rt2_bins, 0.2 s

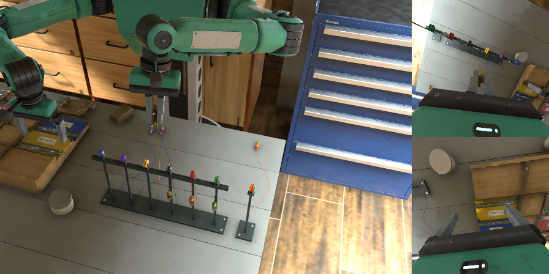R 668 -184 139, 0 0 -100, 0 -100 0, 110. L 693 165 295, 20 -1 -98, 13 -99 4, 12. Camera 1404 437 957, -71 -14 -69, -22 98 2

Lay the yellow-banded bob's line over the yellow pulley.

0 128 128 128 128 128 128 0 156 124 131 134 123 106 255
